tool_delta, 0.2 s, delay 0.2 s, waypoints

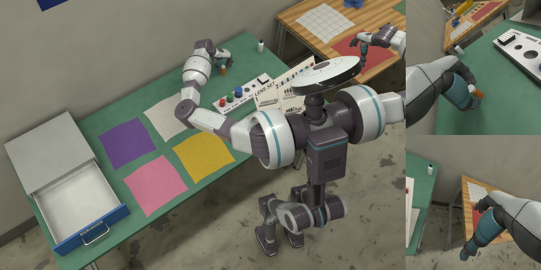R 745 1461 1403, 0 100 0, -14 0 99, 119, tips 21 -14 152, 30 130 154, 6 130 155. L 46 1685 1538, 0 100 0, -82 0 -57, 43, tips 22 -26 153, 30 -89 155, 6 -89 154. Base. Camera 1742, -4 85 53, 100 5 0

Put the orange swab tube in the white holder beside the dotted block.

R500500500500500500500t500500500i500500500 L500500501501500500495t500496500i500504500m500503500 B499500500
